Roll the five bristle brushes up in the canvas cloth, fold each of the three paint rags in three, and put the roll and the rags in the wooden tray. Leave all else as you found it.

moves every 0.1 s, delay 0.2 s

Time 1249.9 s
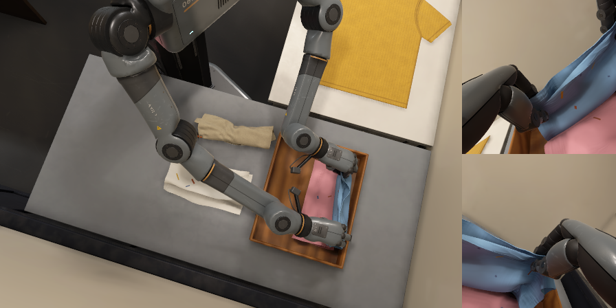C578 R584760247558581488577442475000t516538624i524552626m506554625r487548621e467713303 L591769291544587478417548527001t516470623i524452624m506451625r487452621e563711393

R490502503501500501500
R490503503501500502500 L499500500
R490502502 L498501500
R490502502501499502500 L497502501
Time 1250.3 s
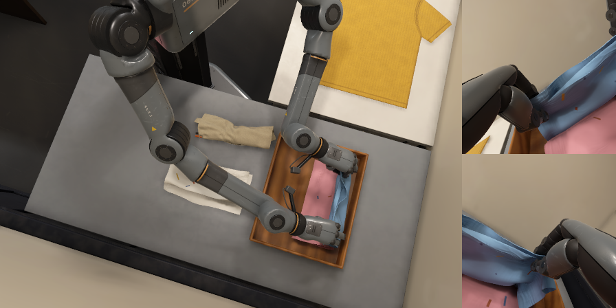C578 R580761248556582489578443474000t516538624i524552626m506554625r487548621e462715302 L591769291544587478417548527001t516470623i524452624m506451625r487452621e564711393

R490503503 L495503502
R491503503500500501500 L494504502500500501500
R491502504500500501500 L494504503
R492501503501500502500 L496503502
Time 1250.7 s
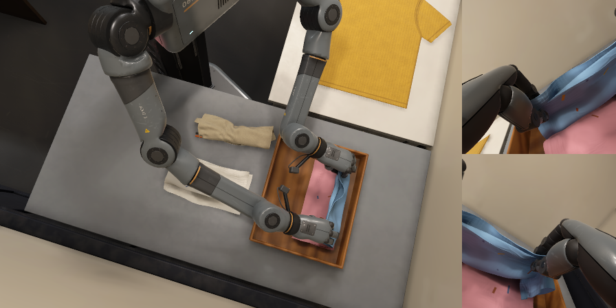C578 R576763249554583490580445474000t516538624i524553626m506554625r487548621e456714300 L590770291543587478417548527001t516470623i524452624m506451625r487452621e563712394

R494502502 L497503502
L498502501
hold
hold
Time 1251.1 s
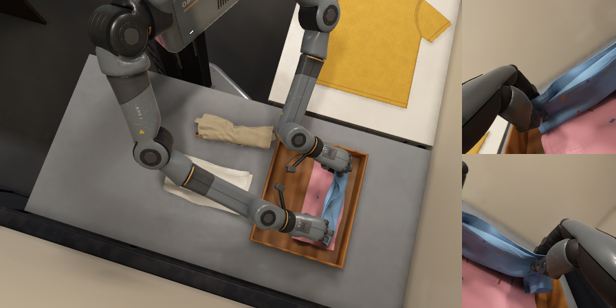C578 R573763250552585490581447474000t516538624i524553626m506554625r487548621e452714298 L588771292543588478416548527001t516470623i524452624m506451625r487452621e562713394

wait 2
R499500500
R498500500
R497501501 L499501501501500501500
R495502502500500501500 L497503501
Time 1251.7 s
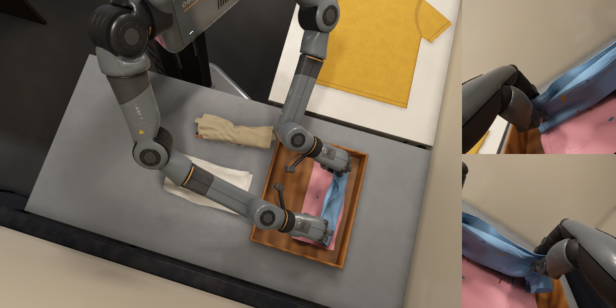C578 R572764250552585490581447473000t516538624i524553626m506554625r487548621e452714298 L588771292543588478416547527001t516470623i524453624m506451625r487452621e562713394

R493502502 L496504502
R491503502500500501500 L495504502
R491504502501500502500 L494504502500500501500
R492503502 L495504502
